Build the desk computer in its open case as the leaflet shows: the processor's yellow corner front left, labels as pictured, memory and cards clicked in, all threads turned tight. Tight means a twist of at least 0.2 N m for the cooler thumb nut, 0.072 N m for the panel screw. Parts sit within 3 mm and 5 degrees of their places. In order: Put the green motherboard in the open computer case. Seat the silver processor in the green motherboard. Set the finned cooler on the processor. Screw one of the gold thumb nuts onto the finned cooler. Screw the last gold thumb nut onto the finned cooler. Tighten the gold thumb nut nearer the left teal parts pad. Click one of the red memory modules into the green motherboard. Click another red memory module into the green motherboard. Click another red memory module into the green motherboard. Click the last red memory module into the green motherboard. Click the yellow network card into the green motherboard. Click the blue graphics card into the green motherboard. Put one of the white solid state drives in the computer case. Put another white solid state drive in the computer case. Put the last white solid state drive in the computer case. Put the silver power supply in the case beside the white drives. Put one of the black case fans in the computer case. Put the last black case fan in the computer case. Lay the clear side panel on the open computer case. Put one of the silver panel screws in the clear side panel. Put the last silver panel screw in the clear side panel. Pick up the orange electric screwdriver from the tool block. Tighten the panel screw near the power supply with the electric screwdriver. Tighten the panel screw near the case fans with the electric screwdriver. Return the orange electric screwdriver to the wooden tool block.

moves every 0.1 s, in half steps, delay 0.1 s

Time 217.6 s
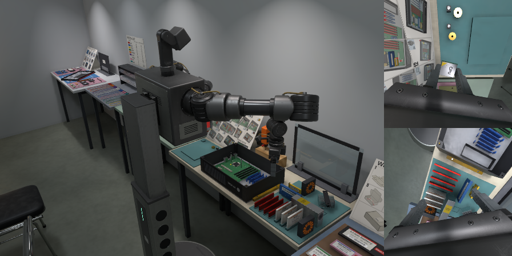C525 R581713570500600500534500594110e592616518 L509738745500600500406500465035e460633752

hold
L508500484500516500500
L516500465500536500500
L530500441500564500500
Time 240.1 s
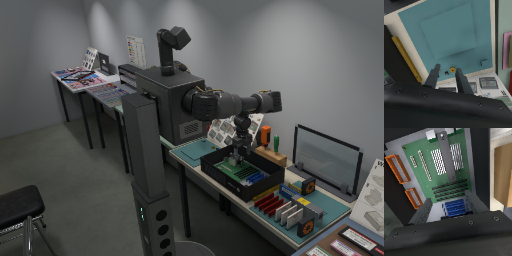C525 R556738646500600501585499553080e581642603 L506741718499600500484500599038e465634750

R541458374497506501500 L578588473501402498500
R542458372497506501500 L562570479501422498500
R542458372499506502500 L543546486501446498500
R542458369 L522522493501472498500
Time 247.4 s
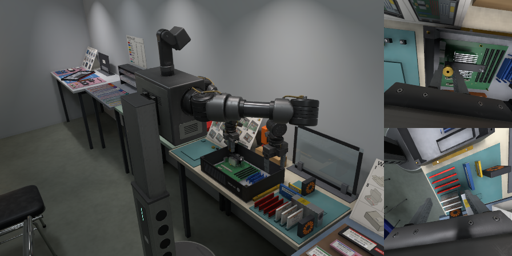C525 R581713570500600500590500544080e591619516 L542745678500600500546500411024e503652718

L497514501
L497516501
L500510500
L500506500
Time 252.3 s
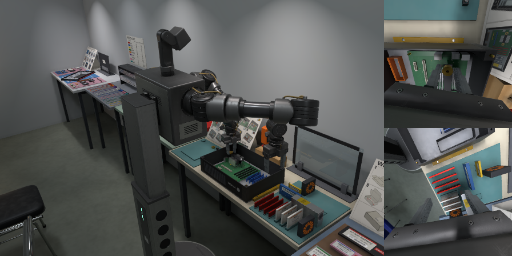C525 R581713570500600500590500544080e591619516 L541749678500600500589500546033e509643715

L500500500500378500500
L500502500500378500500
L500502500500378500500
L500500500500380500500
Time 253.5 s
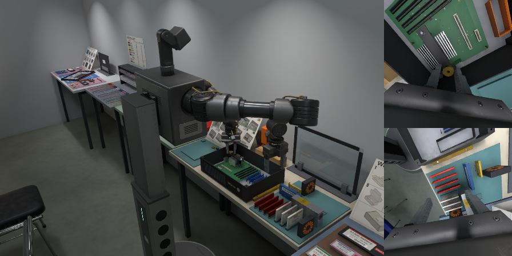C525 R581713570500600500590500544080e591619516 L541749678500600499400500509033e502656717

L497500501499378502500e503496499
L500498500500380500500e503496499
L500500500500378500500e501500498
L500500500500380500500e501502498
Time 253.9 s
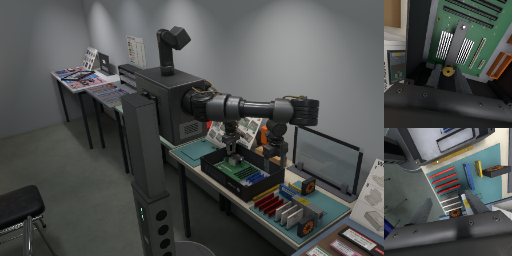C525 R581713570500600500590500544080e591619516 L541749678500600500429500430033e502656717

L500500500499378502500e501500498
L498500499499378502500e498504499
L500500500500394500482
L500502500500474500500
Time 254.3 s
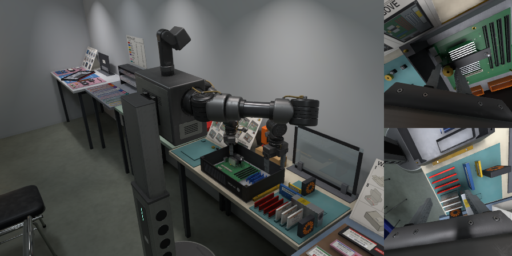C525 R581713570500600500590500544080e591619516 L542749678500600500505500400033e502656717

L500502500500564500500
L498502499500616500500e514470500
L499502502500626500500
L499500502500628500500
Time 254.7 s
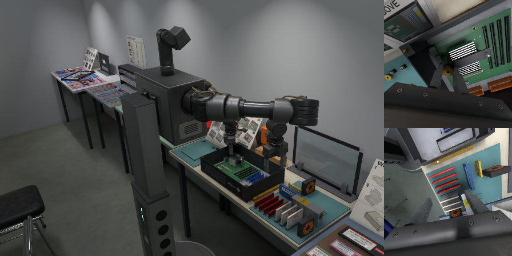C525 R581713570500600500590500544080e591619516 L542750678500600500484500401024e503654717

L499500502500628500500e518466495
L499500502500626500500
L499500502500626500500
L499500502500624500500e521464487
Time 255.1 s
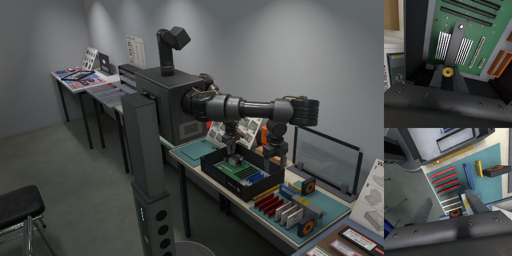C525 R581713570500600500590500544080e591619516 L541750678500600499408500461024e507646716

L501500503500626500500
L501500503501626498500
L501500503501626498500e510484492
L501500503500626500500e500500500
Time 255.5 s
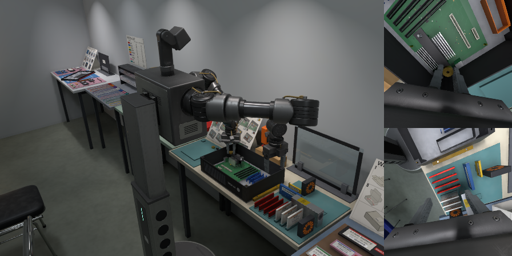C525 R581713570500600500590500544080e591619516 L541750678500600499407500537024e510641714

L502500501500626500500e496506502
L502500501499624497500e500500500
L502500501499628497500e499502502
L502500501500628500500e499502502
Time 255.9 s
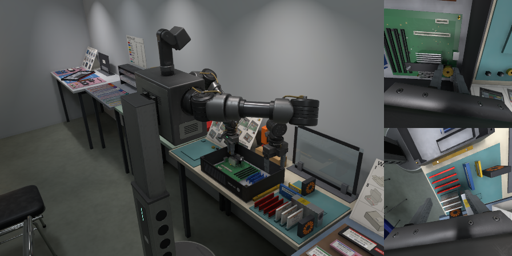C525 R581713570500600500590500544080e591619516 L541750678500600500480500598024e510641714

L502500501500628500500e500500500
L503500499500628500500e501498498
L503500499498626499500e500498500
L503500499498628499500e499498502
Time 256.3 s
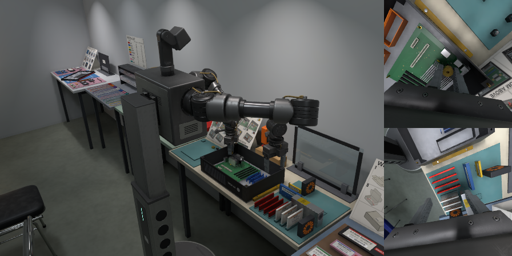C525 R581713570500600500590500544080e591619516 L541750678499600500564500577024e510641714

L503500499498626499500e499500502
L501500498500626500500e500502500
L501500498500628500500
L501500498500626500500
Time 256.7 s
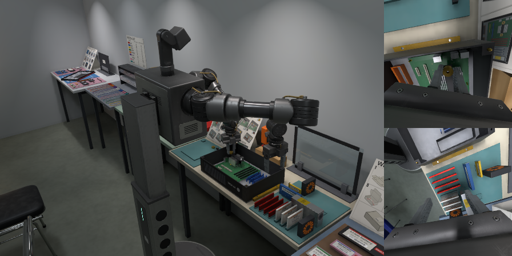C525 R581713570500600500590500544080e591620516 L541750678500600500600500498024e511640713

L501500498500618500500
L501500498500576500500
L500500500500530500500
hold
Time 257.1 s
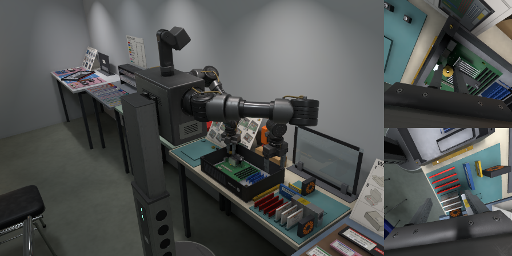C525 R581713570500600500590500544080e591620516 L541750678500600500577500436024e513636711

hold
L500500500500450500510
L500500500500402500509
L500500500500374500500
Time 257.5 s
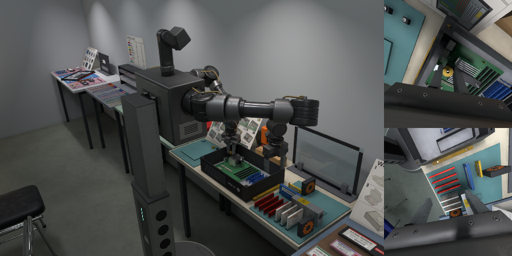C525 R581713570500600500590500544080e591620516 L542750678500600500588500453028e512638712

L498500499500372500500
L499500502500372500500
L500500500500374500500
L500500500500376500500
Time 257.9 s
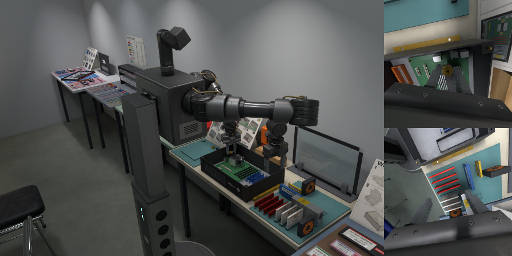C525 R581713570500600500590500544080e591620516 L541750678500600500592500540033e508645715

L500500500500374500500
L500500500500372500500
L497500501500372500500
L498500499500374500500
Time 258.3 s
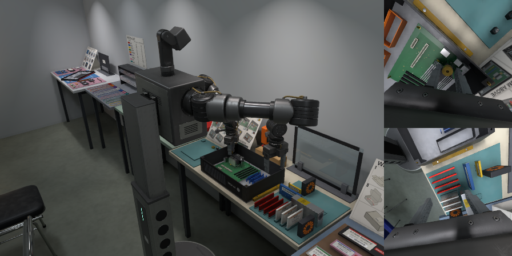C525 R581713570500600500590500544080e591620516 L542750678500600499527501596033e504653717

L500500500502374501500
L500500500502372501500e495514497
L500500500500374500500e498504499
L500500500500376500500e502494501
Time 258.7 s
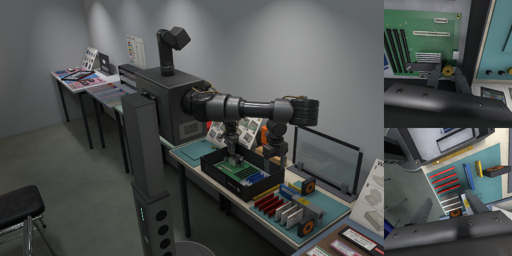C525 R581713570500600500590500544080e591619516 L541750678500600500451500587033e502656717

L500502500500374500500e503498499
L500500500500374500500e500502500
L500498500500376500500e500500500
L499498502500374500500e500500500
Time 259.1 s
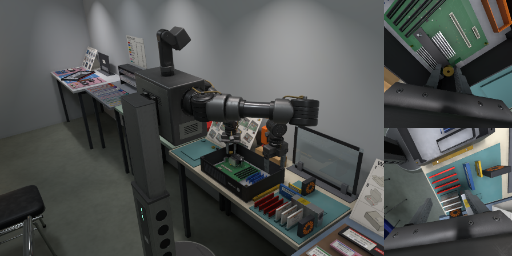C525 R581713570500600500590500544080e591619516 L542750678500600499400500506033e502656717

L500500500500374500500e501498498
L498500499499372502500e501500498
L498500499499374502500e501500498
L500500500500374500500e503498499
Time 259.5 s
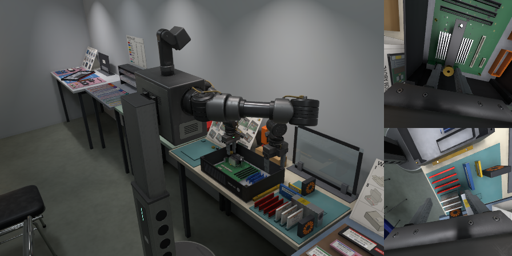C525 R581713570500600500590500544080e591619516 L541750678500600499433500426033e502656717

L500500500500374500500e497506501
L500500500500374500500e500502500
L499500502500388500482
L500500500500472500500e506490499
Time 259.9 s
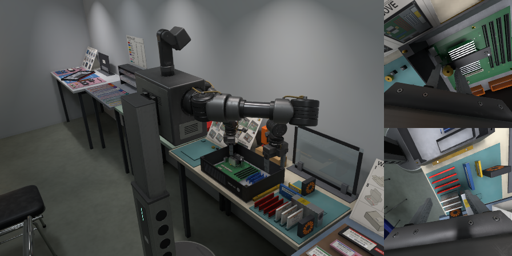C525 R581713570500600500590500544080e591619516 L541750678500600500504500400033e502656717

L500502500500564500500
L500500500500616500500
L500500500500626500500
L500500500500626500500e518466495
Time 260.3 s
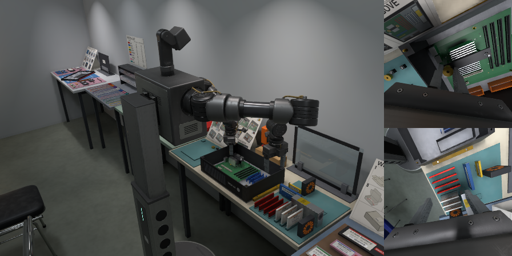C525 R581713570500600500590500544080e591619516 L541750678500600500473500404024e504652717

L500500500500626500500
L500500500500628500500
L500500500500626500500e519466489
L500500500500626500500
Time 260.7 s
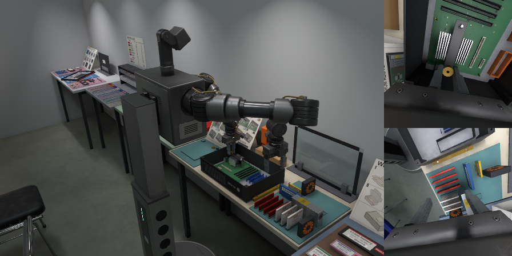C525 R581713570500600500590500544080e591619516 L541750678500600499413500450024e507647716

L502500501501626498500
L502500501501628498500e510482492
L502500501501628498500e500496500
L502500501500626500500
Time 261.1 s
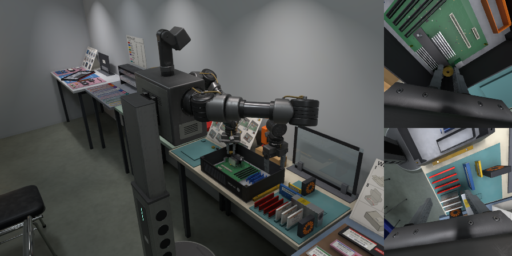C525 R581713570500600500590500544080e591620516 L541750678500600500407500537024e510641714

L502500501500624500500e501496498
L502500501500626500500e499500502
L502500501498624499500e498502503
L502500501498626499500e499498502
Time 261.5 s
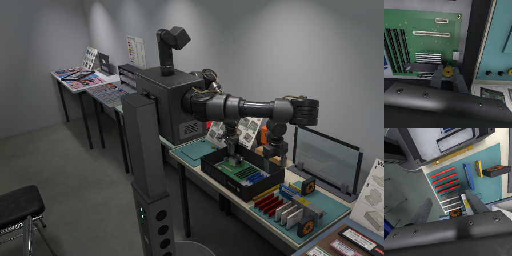C525 R581713570500600500590500544080e591620516 L541750678499600500481500598024e510641713

L502500501498626499500e499500502
L502500501498626499500e498502503
L502500501498628499500e499500502
L502498501500626500500e500498500
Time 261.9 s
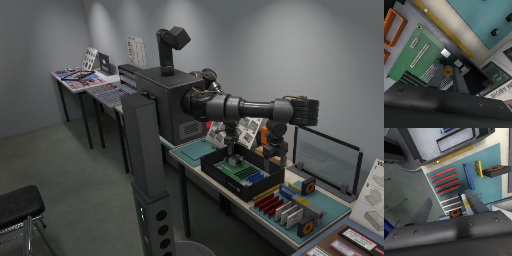C525 R581713570500600500590500544080e591619516 L541750678499600500564500577024e510641713

L500498500500626500500e500500500
L500498500500626500500e499500502
L500498500498628499500
L500498500498626499500
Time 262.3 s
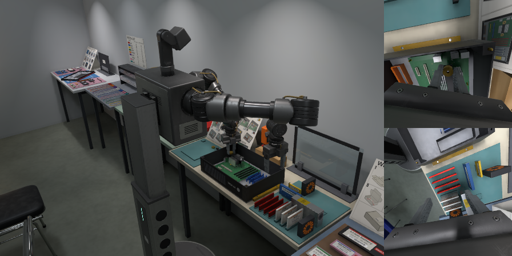C525 R581713570500600500590500544080e591619516 L541750678500600500600500509024e510641713

L500498500500618500500
L500498500500578500500
hold
hold
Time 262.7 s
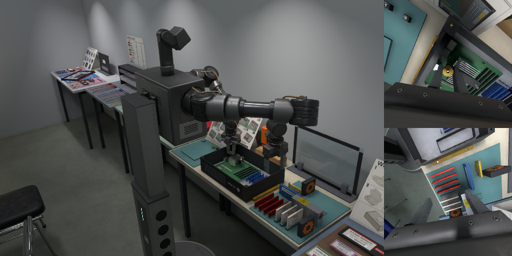C525 R581713570500600500590500544080e591619516 L541750678500600500577500436024e513636711

L500498500500500500500
hold
L500498500500474500510
L500498500500426500509
